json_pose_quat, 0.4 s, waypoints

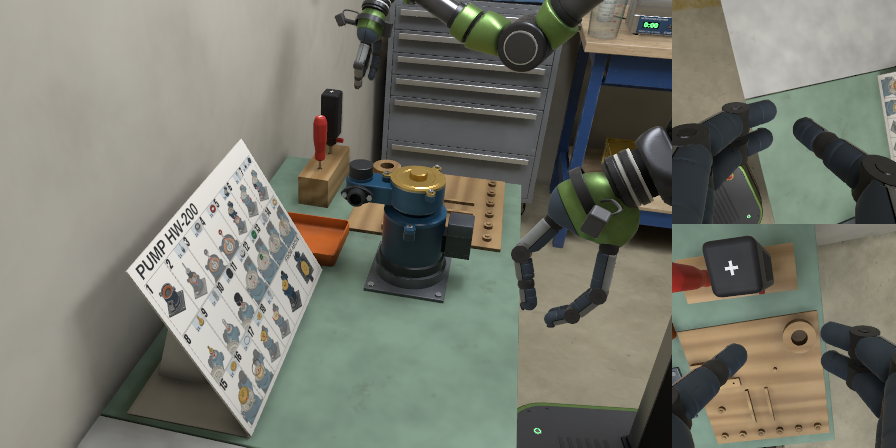R 629 -412 248, 12 -2 -99, -24 -97 -1, 53, tips 0 -36 145, 12 34 146, -12 34 146. L 398 456 294, 34 25 -91, 87 -45 20, 13, tips 0 15 145, 12 -14 147, -12 -15 147. Base. Camera 590 1042 740, 5 -85 -52, -100 -7 2
{"right": {"position": [0.629, -0.412, 0.248], "rotation": [0.001, 0.991, -0.120, 0.062], "gripper": 0.053, "thumb": [0.000, -0.036, 0.145], "index": [0.012, 0.034, 0.146], "middle": [-0.012, 0.034, 0.146]}, "left": {"position": [0.398, 0.456, 0.294], "rotation": [0.017, -0.824, -0.524, -0.216], "gripper": 0.013, "thumb": [0.000, 0.015, 0.145], "index": [0.012, -0.014, 0.147], "middle": [-0.012, -0.015, 0.147]}, "base": [0.000, 0.000, 0.000]}

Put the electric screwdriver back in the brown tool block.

{"right": {"position": [0.625, -0.413, 0.246], "rotation": [0.001, 0.991, -0.119, 0.059]}, "left": {"position": [0.399, 0.456, 0.293], "gripper": 0.012, "thumb": [0.000, 0.015, 0.144], "middle": [-0.012, -0.016, 0.147]}}
